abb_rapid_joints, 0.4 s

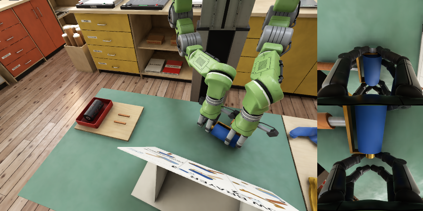R joints -23 -21 73 52 46 -130 97, 453 -46 28, 1 -1 -100, 88 -47 1, 19, tips 18 -18 147, 18 17 147, -18 7 144, -18 -8 144. L joints -17 -10 82 24 141 117 -55, 511 65 34, 0 0 -100, 84 -54 0, 13, tips 19 21 146, 18 -8 146, -18 -39 146, -18 35 146. Torso joints 670. Base. Camera 884 -123 603, -65 -20 -73, -21 97 -8
T_ROB_R: MoveAbsJ [-22.7,-20.9,72.7,51.9,46.1,-129.8,97.4], vmax, fine, tool0;
T_ROB_R: g_MoveTo 19.3;
T_ROB_R: Set_thumb [18.3,-18.0,146.7];
T_ROB_R: Set_index [18.4,17.3,146.5];
T_ROB_R: Set_middle [-18.4,7.5,143.5];
T_ROB_R: Set_ring [-18.4,-7.5,143.6];
T_ROB_L: MoveAbsJ [-17.2,-10.3,82.4,23.6,140.6,117.3,-54.8], vmax, fine, tool0;
T_ROB_L: g_MoveTo 13.3;
T_ROB_L: Set_thumb [18.7,20.9,145.6];
T_ROB_L: Set_index [18.4,-8.3,145.7];
T_ROB_L: Set_middle [-18.4,-38.6,146.1];
T_ROB_L: Set_ring [-18.4,35.3,146.2];
Set_torso [669.6];
Set_base [0.0,0.0,0.0];

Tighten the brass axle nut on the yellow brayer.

T_ROB_R: MoveAbsJ [-44.3,-32.1,61.9,71.1,-1.0,-109.2,103.6], vmax, fine, tool0;
T_ROB_R: g_MoveTo 27.3;
T_ROB_R: Set_thumb [18.3,-20.4,146.3];
T_ROB_R: Set_index [18.4,22.4,146.7];
T_ROB_R: Set_middle [-18.4,11.5,143.5];
T_ROB_R: Set_ring [-18.4,-11.5,143.6];
T_ROB_L: MoveAbsJ [-17.2,-10.0,82.1,23.3,140.6,117.2,-54.8], vmax, fine, tool0;
T_ROB_L: g_MoveTo 0.3;
T_ROB_L: Set_thumb [19.0,-7.1,132.0];
T_ROB_L: Set_index [17.4,30.2,118.0];
T_ROB_L: Set_middle [-19.4,4.9,130.3];
T_ROB_L: Set_ring [-19.4,-9.9,128.3];
